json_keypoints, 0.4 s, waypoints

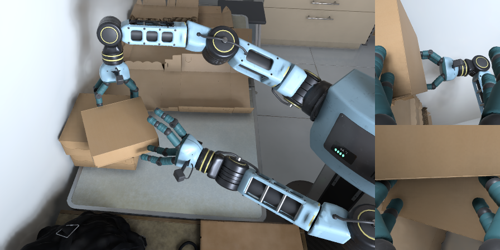R 492 -602 181, 18 15 -97, 94 -31 12, 92, tips 18 -53 132, 19 54 131, -19 53 131, -19 -53 131. L 516 -377 241, 43 -89 15, -23 5 97, 112, tips 19 66 131, 19 -66 131, -19 -65 132, -19 66 131. Camera 775 64 842, -44 -51 -74, -76 65 1
{"right": {"points": [470.8, -620.0, 297.7, 439.7, -584.0, 174.2, 544.7, -619.1, 187.9], "thumb": [18.5, -53.5, 131.6], "index": [18.6, 54.3, 130.6], "middle": [-18.6, 53.2, 131.0], "ring": [-18.6, -53.2, 131.0]}, "left": {"points": [464.9, -269.4, 223.3, 500.5, -373.3, 304.9, 531.3, -379.8, 177.0], "thumb": [18.6, 66.0, 131.1], "index": [18.6, -66.1, 131.1], "middle": [-18.6, -64.6, 131.8], "ring": [-18.6, 66.0, 131.1]}}

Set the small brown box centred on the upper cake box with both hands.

{"right": {"points": [456.7, -632.7, 301.1, 425.1, -596.1, 173.0, 547.9, -636.0, 199.1], "thumb": [20.5, -69.4, 130.6], "index": [18.6, 64.3, 132.6], "middle": [-18.6, 66.2, 131.0], "ring": [-18.6, -66.2, 131.0]}, "left": {"points": [464.6, -258.1, 222.9, 500.6, -359.9, 307.0, 529.5, -370.3, 179.0], "thumb": [18.6, 66.1, 131.0], "middle": [-18.6, -57.8, 133.9], "ring": [-18.6, 66.1, 131.0]}}
